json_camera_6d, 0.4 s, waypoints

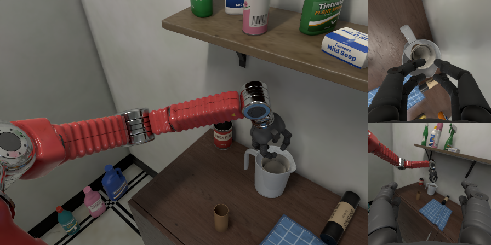R 52 324 259, 17 -62 77, 93 -16 -33, 126, tips 18 -74 147, 18 74 147, -18 74 147, -18 -74 147. L 276 74 862, 43 54 72, 79 -61 -1, 16, tips 19 16 147, 18 -16 146, -18 -16 147, -18 15 146. Camera 1721, -9 -74 -66
{"right": {"position": [0.052, 0.324, 0.259], "rotation": [-0.326, -0.772, -0.546, 0.930, -0.159, -0.331], "gripper": 0.126, "thumb": [0.018, -0.074, 0.147], "index": [0.018, 0.074, 0.147], "middle": [-0.018, 0.074, 0.147], "ring": [-0.018, -0.074, 0.147]}, "left": {"position": [0.276, 0.074, 0.862], "rotation": [-0.437, -0.571, 0.695, 0.789, -0.615, -0.010], "gripper": 0.016, "thumb": [0.019, 0.016, 0.147], "index": [0.018, -0.016, 0.146], "middle": [-0.018, -0.016, 0.147], "ring": [-0.018, 0.015, 0.146]}}

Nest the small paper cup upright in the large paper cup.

{"right": {"position": [0.052, 0.324, 0.259], "rotation": [-0.327, -0.771, -0.546, 0.930, -0.160, -0.332], "gripper": 0.126, "thumb": [0.018, -0.074, 0.147], "index": [0.018, 0.074, 0.147], "middle": [-0.018, 0.074, 0.147], "ring": [-0.018, -0.074, 0.147]}, "left": {"position": [0.233, 0.073, 0.835], "rotation": [-0.437, -0.571, 0.695, 0.773, -0.633, -0.035], "gripper": 0.043, "thumb": [0.019, 0.031, 0.147], "index": [0.018, -0.031, 0.146], "middle": [-0.018, -0.031, 0.147], "ring": [-0.018, 0.031, 0.146]}}
